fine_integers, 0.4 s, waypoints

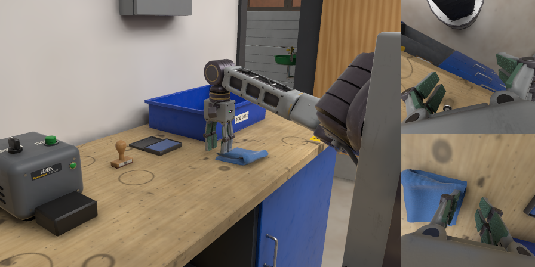R 118 -882 31, 0 0 -100, 72 -69 0, 44. L 507 -20 133, 0 0 -100, 0 100 0, 112. Camera 315 139 413, -13 -94 -31, -99 13 0
11761,-88207,3082,-28883,-12299,-7,4432,50717,-1980,13334,14,-31388,-37,11198

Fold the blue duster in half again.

11396,-87905,6659,-28882,-12297,-14,4433,50692,-1923,13358,13,-31401,-16,11200
